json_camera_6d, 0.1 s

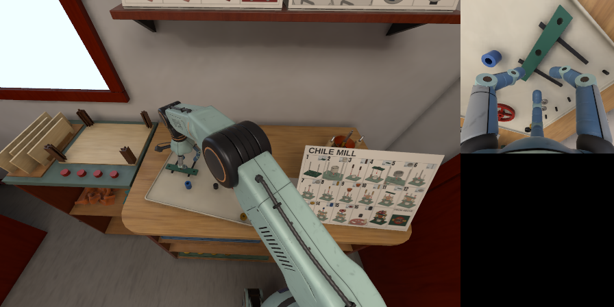R -186 32 792, 1 63 78, 17 -77 62, 47, tips 0 -31 146, 27 16 146, -27 16 146. Base. Camera 701, 0 -63 -77
{"arm": {"position": [-0.186, 0.032, 0.792], "rotation": [-0.985, -0.129, 0.112, 0.171, -0.765, 0.621], "gripper": 0.047, "thumb": [0.000, -0.031, 0.146], "index": [0.027, 0.016, 0.146], "middle": [-0.027, 0.016, 0.146]}, "base": [0.000, 0.000, 0.000]}

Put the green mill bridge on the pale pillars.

{"arm": {"position": [-0.213, 0.041, 0.804], "rotation": [-0.972, -0.184, 0.142, 0.233, -0.759, 0.608], "gripper": 0.047, "thumb": [0.000, -0.031, 0.146], "index": [0.028, 0.016, 0.146], "middle": [-0.028, 0.016, 0.146]}, "base": [0.000, 0.000, 0.000]}
